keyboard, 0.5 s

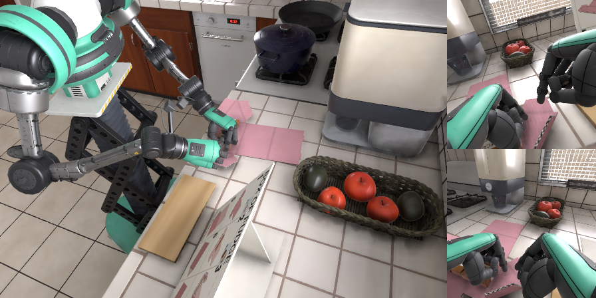R -71 658 612, 24 81 53, 96 -10 -28, 0, tips 21 45 80, 17 48 124, 6 44 74, -10 40 66, -22 39 60. L -52 699 654, -1 90 -44, -95 13 29, 0, tips 21 -44 80, 17 -50 125, 6 -44 75, -10 -40 66, -23 -39 60. Base. Camera 723, -6 72 69, 100 8 0

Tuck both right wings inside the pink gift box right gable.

R> d36 f23 s32 k5 q1 j14 L> a26 r13 w9 i2 j6 index 1 3 -1
